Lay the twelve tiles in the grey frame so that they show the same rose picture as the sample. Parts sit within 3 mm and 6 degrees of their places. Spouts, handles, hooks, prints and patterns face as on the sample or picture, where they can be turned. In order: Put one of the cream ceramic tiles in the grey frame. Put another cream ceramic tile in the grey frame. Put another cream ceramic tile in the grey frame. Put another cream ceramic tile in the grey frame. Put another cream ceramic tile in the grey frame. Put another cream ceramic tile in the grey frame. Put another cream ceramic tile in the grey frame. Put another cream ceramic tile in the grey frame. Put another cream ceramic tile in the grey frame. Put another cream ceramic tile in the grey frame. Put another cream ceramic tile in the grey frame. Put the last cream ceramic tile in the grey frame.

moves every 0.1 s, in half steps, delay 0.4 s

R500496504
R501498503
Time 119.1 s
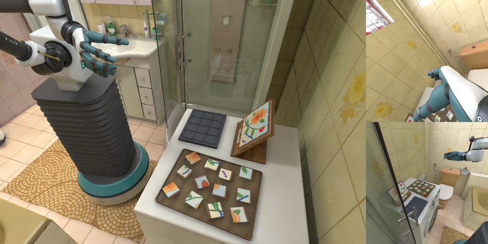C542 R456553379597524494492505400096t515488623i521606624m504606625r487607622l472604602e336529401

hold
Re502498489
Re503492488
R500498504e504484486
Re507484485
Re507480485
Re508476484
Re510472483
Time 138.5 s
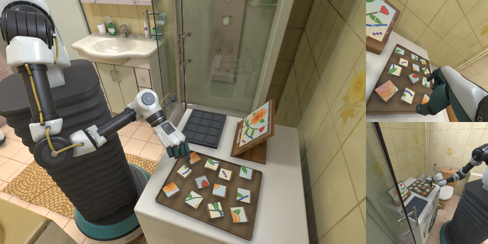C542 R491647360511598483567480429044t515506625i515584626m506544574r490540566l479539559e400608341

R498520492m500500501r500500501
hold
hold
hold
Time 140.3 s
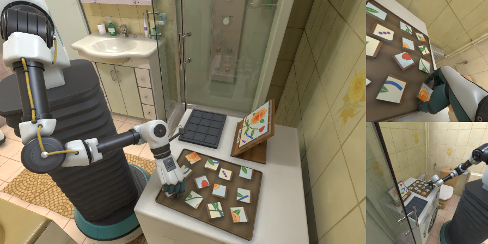C542 R486666346489599492558500418037t515511625i515582626m506544574r490540566l478539560e404604336

R500498500t501506498i501491498m500500498r500500499l501500498
R499492502t501512497i502486497m500500497r500500497l501500497
R499480502t501515497i502485497m500500497
R499468502t501515498m500500497r500500497l501500497
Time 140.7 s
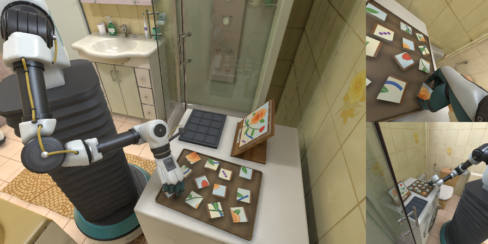C542 R487665346489599492558500418028t514517625i514576626m506544574r490540566l478539560e404604336

R504462512499498497500t501515498i501485498m500500497r500500497
R514462527498494492500m500500497l501500498
R526466556498490485500m500500497r500500497l500500498
R542472585498484477500
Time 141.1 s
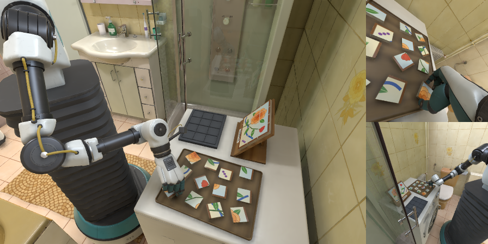C542 R486663345489599492558500418027t515517624i515575625m506544571r490540563l479539557e405601334

R554478606497480475500i502485497m500500497r500500497l500500498
R559482614495478478500
R561486615494476482500m500500497r500501498l500501498
R561490615493476484500
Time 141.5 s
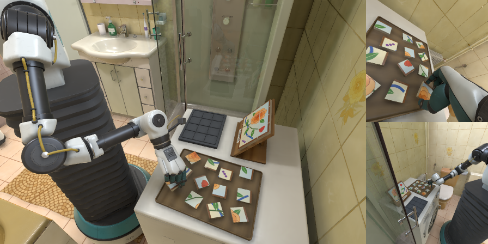C542 R491657354498600491562494422027t515517624i514575626m506544567r490540560l479539554e405607341

R562492613493478489500
R563494614494478494500m500501499r499501499l500501499
R564494613494478499500
R563498614495478504500
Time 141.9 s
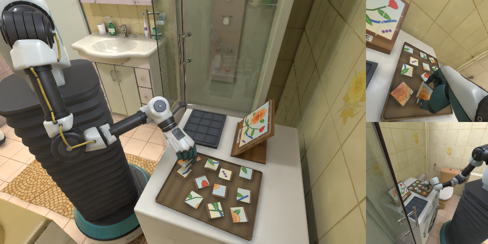C542 R503654375512599488572483433027t515517624i515575626m506544564r491541558l479540552e405621366

R562500613495478509500r500501499l500501499
R563500612495478511500
R564504610497478517500
R564506610498478522500
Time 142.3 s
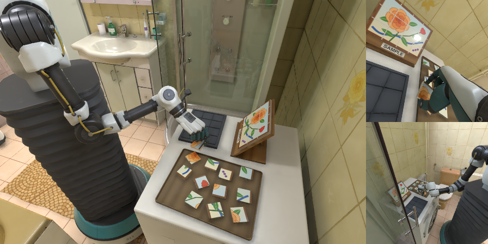C542 R515654397515598486580480444028t515517624i515575626m506545563r490541557l478541551e413624390

R559512602500478523500
R554516592500480523500
R540520569500486519500
R523518542500492512500
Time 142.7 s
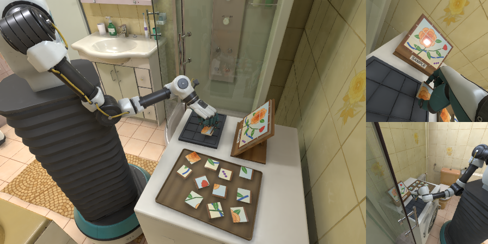C542 R526655418506599485589488457028t515517624i515575626m506545563r490542556l478542551e426618408

R506514518501496506500
R499506506
hold
hold
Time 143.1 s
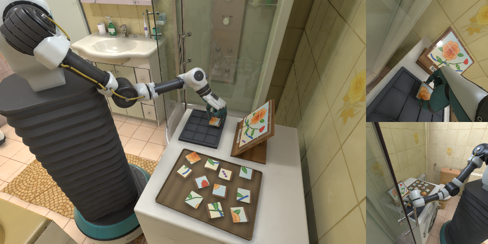C542 R534659432495599484594499466028t515517624i515575626m506545563r490542556l478542551e438608419

hold
hold
hold
R497496498
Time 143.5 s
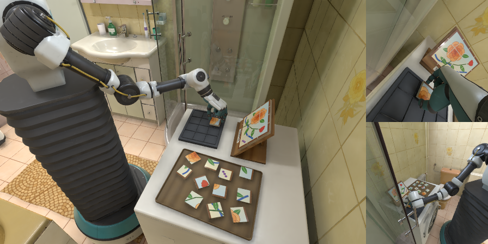C542 R535660433494599485594500467028t515517624i515575626m506545563r490542556l478542551e439607419

hold
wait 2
R499502502498500499500
R501506503498498499500
R501510503
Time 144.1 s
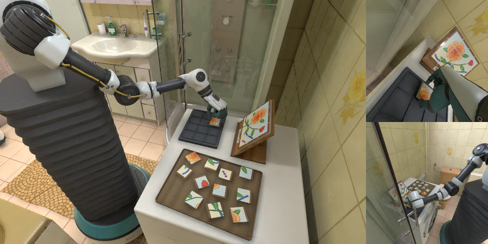C542 R534661433494599485594500467028t515517624i515575626m506545563r490542556l478542551e439607419

R499510502
hold
R497502501
R497498501
hold
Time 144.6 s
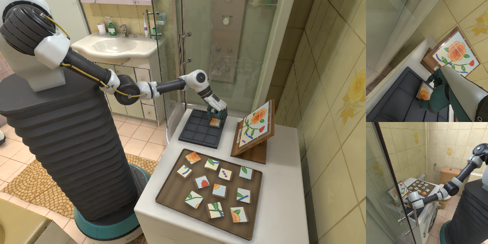C542 R535662433495599484595500468028t515517624i515575626m506545563r490542556l478542551e439607419

hold
Rt500507499i501493499
R497498501t500499500i500499500
Rt500498500i500502500
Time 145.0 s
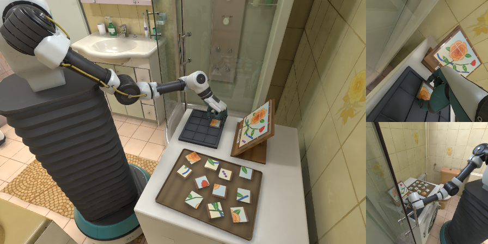C542 R535663433495599484595500468028t514517624i515575626m506545563r490542556l478542551e439607419

R497494501t500496500i500504500
R497478501t500493500i500509500m500499503r500499502l500499501
R497460498i500509500m500500506r500499506l501497503
R493456489501506494500t501497500i500505500m500500506r500500505l500499504
R487466475505516489500t501500500i500501500m500500506r500499503l500499503
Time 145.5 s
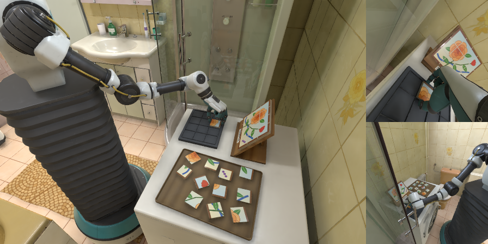C542 R535663433495599484595500468032t514514624i515577626m506545563r490542556l478542551e439607419

R477478450512532477500i500499500m500499505r500500502l501500506
R469484429517544468500t500501500m500499504r500500502
R465490412523552463500m500500503r500500502
R468492407525554464500r500500502
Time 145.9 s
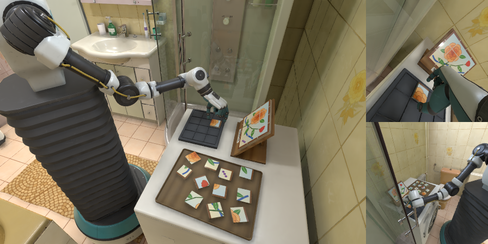C542 R534657431498599485593497464040t515509624i515585626m506544570r490541561l478540554e437609418

R473494406525556466500r500500502
R476498405526556469500r500500502
R483500405528558470500
R486502400527560475500r500499501
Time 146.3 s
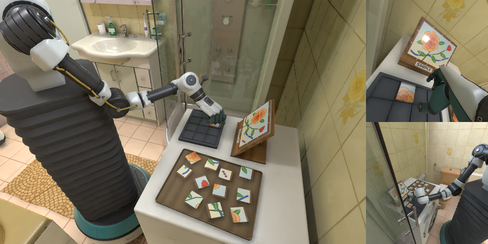C542 R530655416517599497576486436039t515510624i515584626m506544574r490541564l479540559e427618407

R495502398527562479500
R500504397524564484500
R509506398519566488500
R515508399515566495500
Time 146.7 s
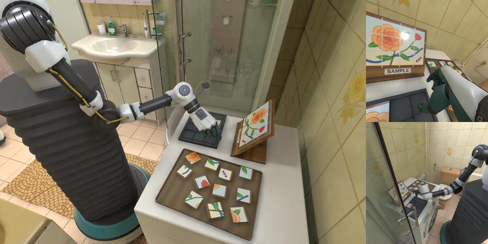C542 R527656398536593505544488411039t515510624i515584626m506544574r490541565l479540559e423621394

R520510407511564502500
R523510413506560506500
R522510429502550508500
R520512444499540509500
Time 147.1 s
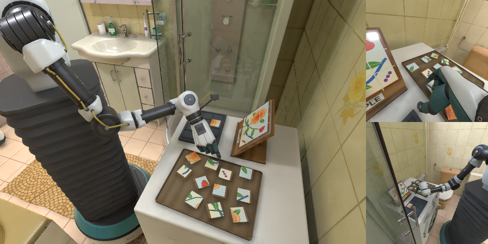C542 R529657378545590501502500400039t515510624i515584626m506544574r490540566l479540559e429618385

R511512467499524506500
R504508482498514503500
hold
hold
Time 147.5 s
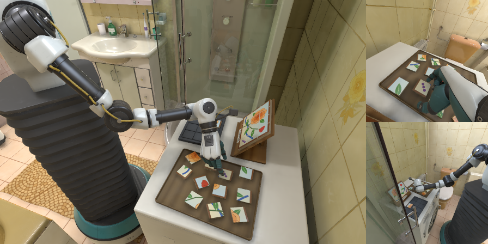C542 R534660363539592489469502405039t515510624i515584626m506544574r490540566l479540559e443610386

hold
R496508502
R498518503
R499522502
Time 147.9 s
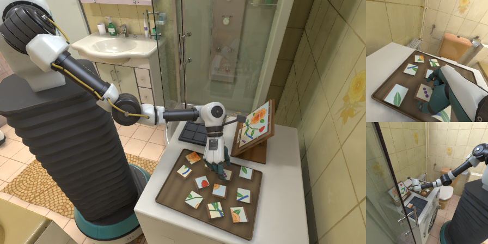C542 R535662361536592485463500407039t515510624i515584626m506544574r490540566l479540559e447607388

R499514502
R497506501
hold
R496500500499500502500
Ri500499500
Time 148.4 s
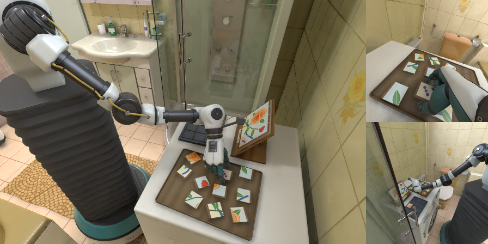C542 R535665361536592485463500407039t515510624i515584626m506544574r490540566l479540559e448606389

hold
hold
Rt500511500i500489500
Rt500512500i500488500
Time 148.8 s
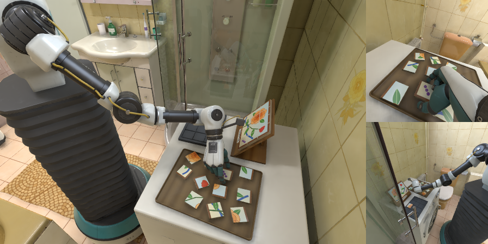C542 R535666361536592485463500407039t515510624i515584626m506544574r490540566l479540559e448606390

Ri500488500
R496498502t499502500
R496494502t500503499i501493498m500500499
R496488502t500509498i502488497m500500497r500500497l500500497
R497474501t501515498i502486497
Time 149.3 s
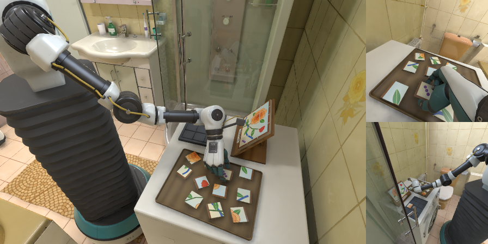C542 R535666361536592485463500407029t516516625i515576626m506544574r490540566l479540559e448606390

R497462501t501516498m500500497r500500497
R495462504500494500500t501517498i501487498m500500497r500500497l501500498
R490470508500486500500i501486497m500500497r500500497l501501498
R485478517500470500500t501515498i501485497m500500497l500501498
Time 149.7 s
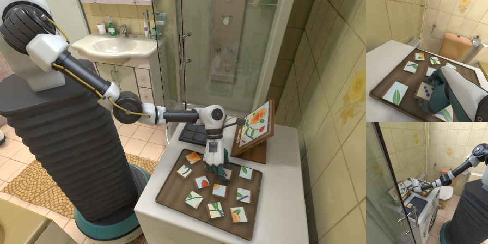C542 R535664361536592485463499407029t515515624i515573625m506544572r490540564l479540557e448606389

R481478523500454500500m500500497r500500497l500500498
R476480532500442500500m500500497l500500498
R472482537500434500500
R471486539501428498500m500500497r500501498l500501498
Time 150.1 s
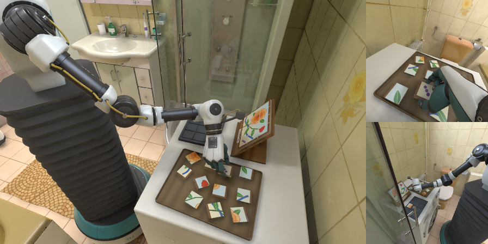C542 R534659363537592488471499404028t515517624i515574625m506544568r490540560l479540555e443609385

R471486539501426498500
R473488540501424498500
R474490543500424500500m500501499r499501499l500501499
R474492543500424500500
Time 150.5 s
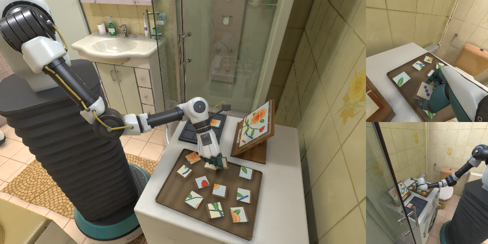C542 R529656369538592504512500401028t515517625i514574625m506544565r490540558l479541553e429616375

R474492543500426500500
R475492544500426500500r500502499
R477492542500424500500
R477494542500424500500
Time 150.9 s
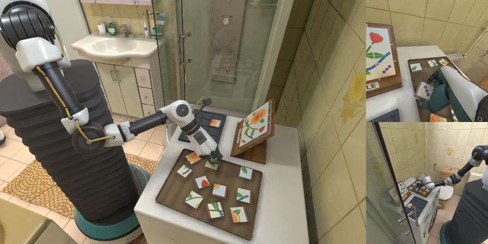C542 R524655378532592522558500419028t515517625i514574625m506545563r490541556l478542551e417616362

R477496542502424501500
R477496545502426501500
R477496545502426501500
R480498544500428500500
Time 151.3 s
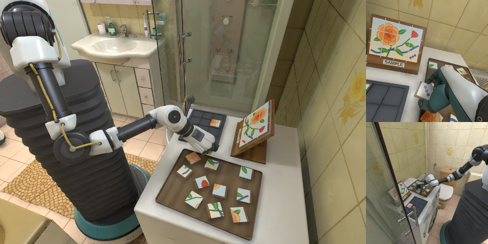C542 R519654386517592534590499456028t515517625i514574625m506545563r490543556l478542551e413611349

R481500542500430500500
R482500541500432500500
R482498541502434501500
R481500542501432503500
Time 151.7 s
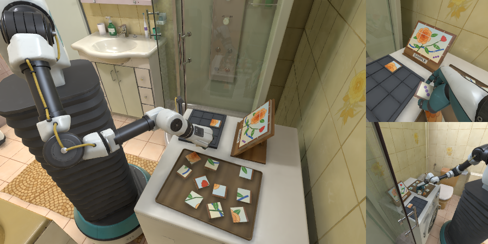C542 R514654394499592538600500503028t515517625i514574625m506545563r490543556l478542551e416605341

R480502544500430500500
R479504546500426500500
R478506547500424500500
R476510551500424500500
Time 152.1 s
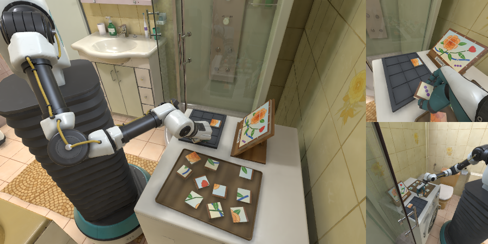C542 R509655402483592535589500545028t515517625i514574625m506545563r490543556l478542551e422602342

R475514548500428500500
R481518538500444500500
R487518525500464500500
R494512510500482500500
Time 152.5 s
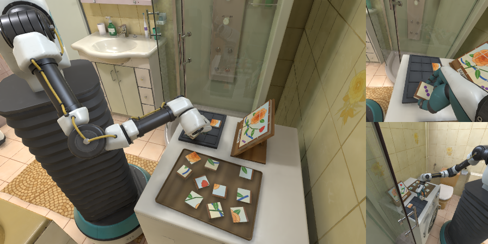C542 R504656410468592523558500581028t515517625i514574625m506545563r490543556l478542551e431606354

R496504502
hold
hold
R496504502
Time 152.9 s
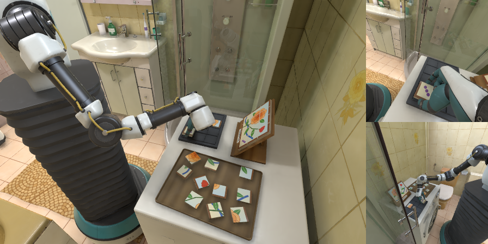C542 R502660415463592513533500594028t515517625i514574625m506545563r490543556l478542551e437609365

R495510504
R496514502
R497512501
R498506499
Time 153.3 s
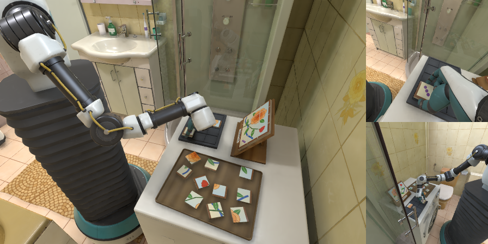C542 R502661415463592513532500595028t515517625i514574625m506545563r490543556l478542551e437609366

R497502501
hold
hold
R497500501t500507499i501492499
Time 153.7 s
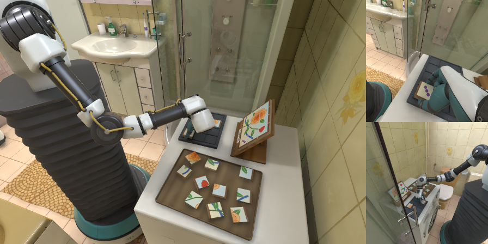C542 R501663415463592513532500595028t516517625i514574625m506545563r490543556l478542551e437610367

R497502501t499500500i500500501
Rt500498500i500502500
R497496501t500496500i500504500
R497480501t500494500i500508500m500499503r500499502l500499501
R499462497t499493500i500508500m500499506r500497503l500500503
R508456484498510499500t499498500i500504500r500498506l500499503
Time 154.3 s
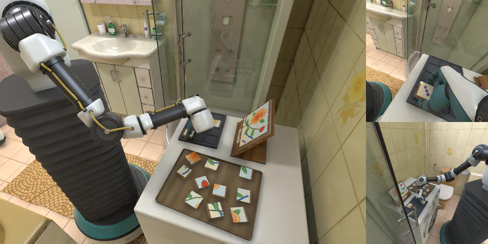C542 R501663415463592513532499595030t516515625i514575626m506545563r490543556l478542551e437610367

R519466462498522499500i501501500m500500506r500499504l501498506
R536476430498540496500i501499500m500500505r500500503
R550482404499552494500m500500505r500500502l500500503
R558488390497560493500r500500502l500500502
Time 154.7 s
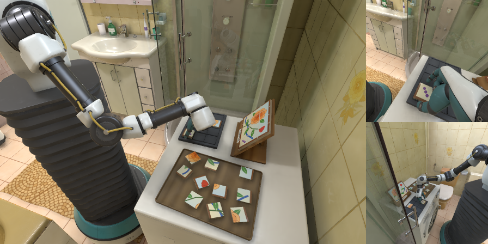C542 R502658414463592513534500594040t515509625i514584626m506544568r490540559l478541553e437608364

R559492389496562495500r500500502
R560496391494562494500r500500502
R560496391493564496500r500500502
R559500393493562496500r500500502l501499501
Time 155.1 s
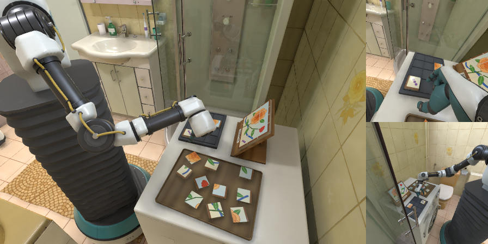C542 R511655398471593522561500579038t515511624i515583626m506544574r490540563l478540558e435601349

R560502391493562496500
R560504391493562496500
R560504391492562498500
R559508393494562499500
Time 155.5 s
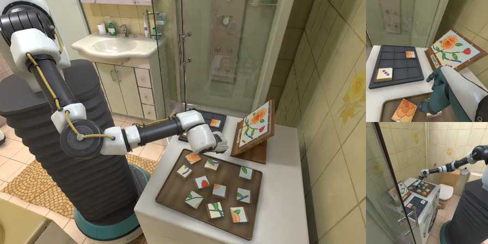C542 R524655378484595528588501548038t515511624i515583626m506544574r490540565l479539559e433593339

R559510393493562500500
R556516401493560500500
R551518414493554500500
R534520441493538500500
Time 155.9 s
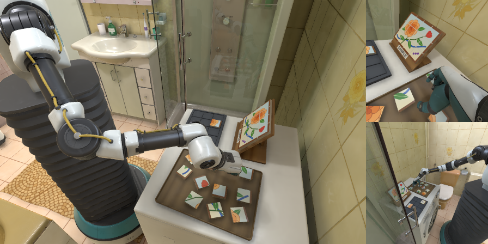C542 R536657356497596528600500510038t515511624i515583626m506544574r490540566l479539560e435592339

R516516470494520501500
R502510492497508501500
hold
hold
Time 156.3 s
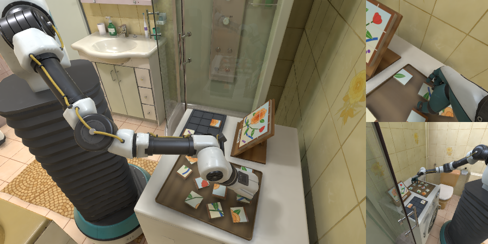C542 R547660339506597524597500476038t515511624i515583626m506544574r490540566l479539560e442594348

hold
hold
hold
R497496505
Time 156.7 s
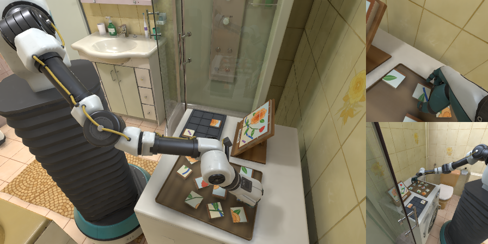C542 R548662338507597523596500472038t515511624i515583626m506544574r490540566l479539560e444595351

R496494507
hold
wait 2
R498508499
R498518499
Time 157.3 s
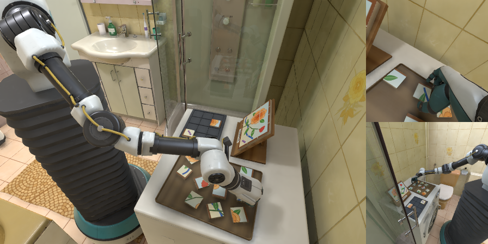C542 R548662338507597523596500472038t515511624i515583626m506544574r490540566l479539560e444595351

R497522501
R496514502
R496504502
hold
R495500504t500501500i500499500
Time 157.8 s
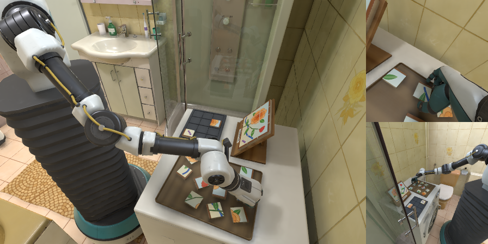C542 R548664338507597523596500472038t515511624i515583626m506544574r490540566l479539560e446595353

hold
hold
R496498502t500511500i500489500
Ri500489500
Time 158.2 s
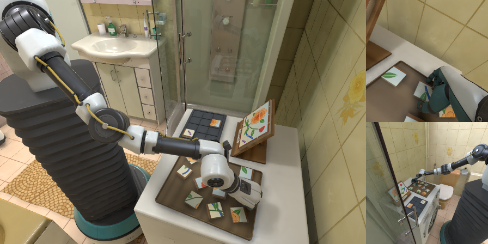C542 R548666338507597523596500472038t515511624i515583626m506544574r490540566l479539560e446595354

Rt500511500i500488500
R496496502t500501499i500497499
R496492502t500506499i501492498m500500499r500500499l500501499
R495486504t501512498i502487497m500500497r500500497l500500497
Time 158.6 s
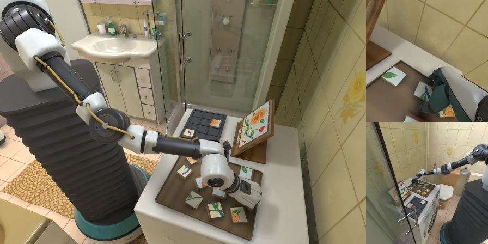C542 R548666338506597523596500472030t515515625i515576626m506544574r490540566l479539560e446595354

R495472504t501515498i502486497
R495462504t501516497i501486497m500500497r500500497l501500497
R494460506498504499500t501516498i501485497m500500497r500500497l501501497
R492470514499508497500t501515498m500500497
